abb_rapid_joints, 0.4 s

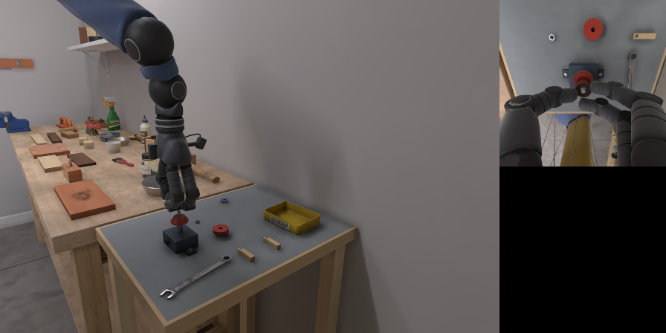R joints 131 -11 118 127 52 22 -75, 531 -531 102, 0 1 -100, -62 -79 0, 10, tips 0 -20 159, 15 21 161, -15 4 157. Torso joints 611. Base. Camera -61 -886 405, 92 27 -29, 29 -96 1
MoveAbsJ [131.1,-11.1,117.9,126.9,51.5,21.6,-75.2], vmax, fine, tool0;
g_MoveTo 9.7;
Set_thumb [0.0,-19.6,158.8];
Set_index [15.2,20.9,160.8];
Set_middle [-15.2,4.2,157.3];
Set_torso [611.4];
Set_base [0.0,0.0,0.0];

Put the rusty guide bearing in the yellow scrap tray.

MoveAbsJ [133.6,-11.6,116.7,125.7,52.0,25.4,-74.6], vmax, fine, tool0;
g_MoveTo 0.0;
Set_thumb [0.0,-14.0,156.3];
Set_index [15.2,12.2,156.8];
Set_middle [-15.2,4.0,157.2];
Set_base [0.0,-0.1,0.0];
